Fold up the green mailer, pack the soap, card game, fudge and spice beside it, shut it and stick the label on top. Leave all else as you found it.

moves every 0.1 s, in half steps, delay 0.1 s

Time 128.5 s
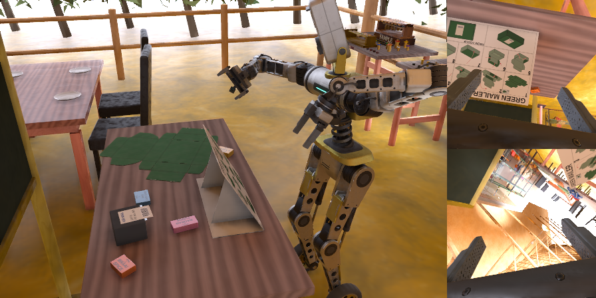C526 R502624637451509413570563466110e545626754 L563641552447585494511500401110e662586538

R504592498500536416500e472482472
R511588507505538424500e474478474
R515582517508540433500e476480472
R520574525512540443500e478484473
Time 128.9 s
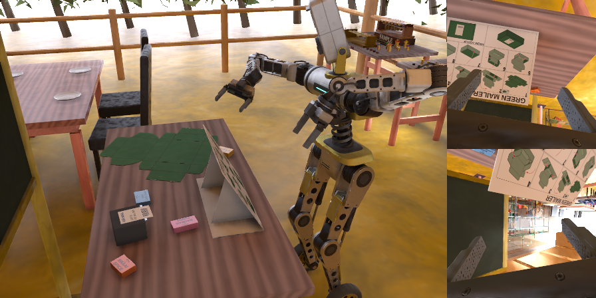C526 R503641637445539426583519448110e540623749 L563641552447585494511500401110e662586538

R522566531515538453500e483478479
R522558537515538461500e484480477
R523548539516536467500e487482481 L500500500
R523542539516534471500e487484481
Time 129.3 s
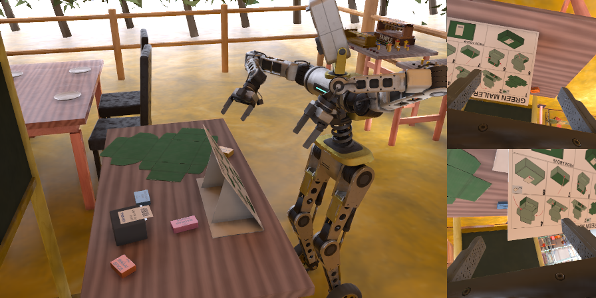C526 R508656643445566448567497426110e537619744 L563641552447585494511500401110e662586538

R521534539515530477500e493480482
R518526535515526483500
R516518531513522487500
R514514527511520491500
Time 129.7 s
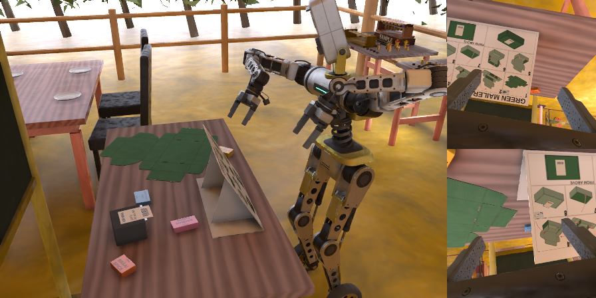C526 R512664652449581471545496411110e534615740 L563641552447585494511500401110e662586538

R509510521510514493500
R507506516506510496500
R505504510504506498500e500488498
R502502504502502498500e500492498
